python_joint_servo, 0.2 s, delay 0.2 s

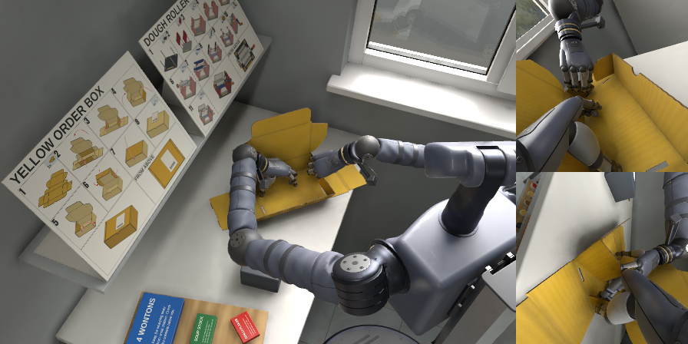R joints 46 33 -59 103 46 -54 -44, 572 -57 30, 62 -9 -78, 3 100 -9, 0, tips 12 39 124, 20 52 126, 5 51 123, -13 48 122, -27 49 109. L joints 61 24 -60 64 94 -76 -70, 586 87 15, 2 -4 -100, 14 99 -3, 96, tips 16 12 122, 21 -106 124, 6 -96 125, -13 -107 122, -28 -104 102. Torso joints 695. Base. Camera -261 660 1286, 56 -33 -76, -51 -86 0
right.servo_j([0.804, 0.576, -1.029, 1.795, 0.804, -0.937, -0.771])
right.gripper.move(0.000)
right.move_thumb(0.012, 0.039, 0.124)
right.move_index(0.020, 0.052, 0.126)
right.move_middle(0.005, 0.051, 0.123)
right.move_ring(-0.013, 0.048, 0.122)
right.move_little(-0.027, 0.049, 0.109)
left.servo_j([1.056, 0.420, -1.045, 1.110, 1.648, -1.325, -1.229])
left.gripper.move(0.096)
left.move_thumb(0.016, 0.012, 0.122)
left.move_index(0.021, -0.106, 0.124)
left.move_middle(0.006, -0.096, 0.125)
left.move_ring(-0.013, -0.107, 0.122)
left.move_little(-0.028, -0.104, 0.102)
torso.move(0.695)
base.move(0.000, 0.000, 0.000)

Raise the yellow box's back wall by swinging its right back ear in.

right.servo_j([0.801, 0.568, -1.039, 1.756, 0.818, -0.924, -0.793])
right.move_thumb(0.019, 0.073, 0.106)
right.move_index(0.019, 0.030, 0.116)
right.move_middle(0.004, 0.046, 0.121)
right.move_ring(-0.012, 0.042, 0.120)
left.servo_j([1.053, 0.393, -1.078, 1.043, 1.615, -1.332, -1.247])
left.gripper.move(0.082)
left.move_thumb(0.016, 0.008, 0.123)
left.move_index(0.022, -0.106, 0.124)
left.move_middle(0.004, -0.090, 0.129)
torso.move(0.693)
